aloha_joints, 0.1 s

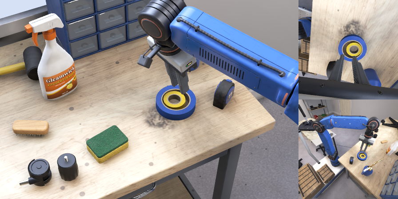R joints 64 -5 90 -13 99 -76, 417 -513 95, -23 -4 -97, 18 -98 0, 25. Camera 915 266 1056, -31 -60 -74, -89 46 0
[1.116, -0.084, 1.564, -0.234, 1.722, -1.325, 0.20]

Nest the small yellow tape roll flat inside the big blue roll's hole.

[1.116, -0.075, 1.507, -0.237, 1.770, -1.336, 0.51]
